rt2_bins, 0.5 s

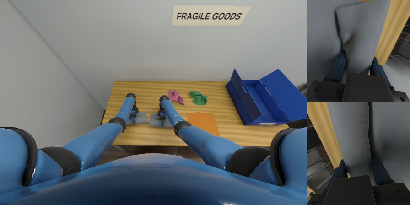R 429 -77 32, -55 4 -83, 83 -8 -55, 55. L 452 173 33, -56 -5 -83, -82 -8 56, 55. Base. Head 0 58. Camera 98 0 902, 53 0 -85, 0 -100 0

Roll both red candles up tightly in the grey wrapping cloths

0 130 128 131 128 128 128 126 129 128 130 128 128 128 127 128 128 128 128 128
